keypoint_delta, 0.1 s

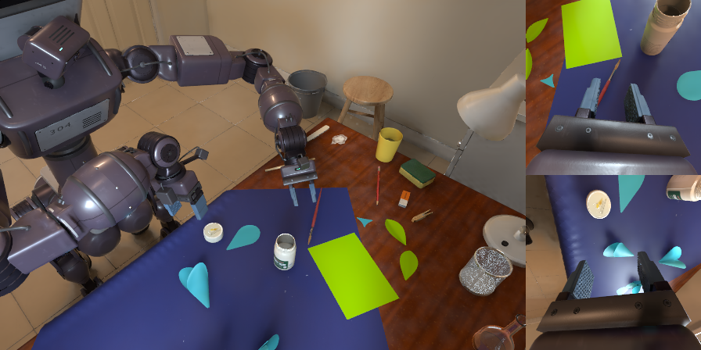R -179 671 542, 24 96 -16, 89 -28 -36, 70. L 119 759 647, 21 64 -74, -97 23 -7, 40. Camera 841, 0 71 70, 100 0 0

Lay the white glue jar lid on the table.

R441482482561497479547455490 L538494511467517522469526506
